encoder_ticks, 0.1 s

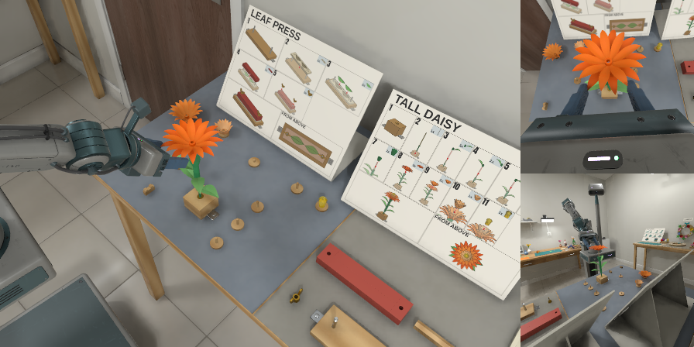R joints 117 32 92 133 -9 12 143, 464 -187 1051, 70 12 -70, 18 -98 1, 63. Torso joints 509. Camera 174 -798 1793, 41 47 -78, 76 -65 0
3380,2413,3098,3566,1940,2187,3680,63,509

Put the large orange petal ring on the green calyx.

3358,2415,3069,3577,1937,2164,3673,56,509
